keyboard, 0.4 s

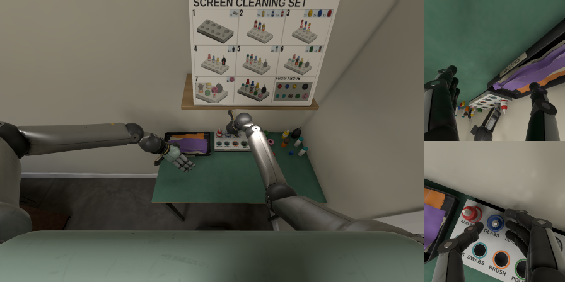R 104 710 579, -18 87 45, 91 -3 42, 39, tips 0 -29 145, 23 27 147, 0 28 147, -23 27 147. L -148 690 389, 39 89 23, -52 1 85, 126, tips 0 75 145, 23 -74 147, 0 -74 147, -23 -74 147. Base. Head 0 54. Camera 783, 0 81 58, 100 0 0

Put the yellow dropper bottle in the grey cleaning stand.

R> d1 r3 s2
